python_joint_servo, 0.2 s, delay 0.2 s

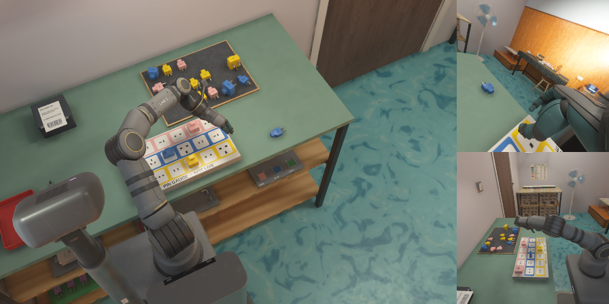R joints -12 58 -59 83 -2 76 130, 379 -312 103, -7 -35 -93, -93 -31 19, 17, tips 13 19 104, 13 60 106, 5 37 62. Torso joints 485. Base. Camera -441 36 1415, 48 -20 -85, -43 -90 -3
arm.servo_j([-0.217, 1.005, -1.024, 1.457, -0.035, 1.318, 2.265])
arm.gripper.move(0.017)
arm.move_thumb(0.013, 0.019, 0.104)
arm.move_index(0.013, 0.060, 0.106)
arm.move_middle(0.005, 0.037, 0.062)
torso.move(0.485)
base.move(0.000, 0.000, 0.000)

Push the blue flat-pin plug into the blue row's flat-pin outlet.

arm.servo_j([-0.015, 1.219, -1.120, 1.359, 0.072, 1.103, 2.648])
arm.move_index(0.013, 0.059, 0.106)
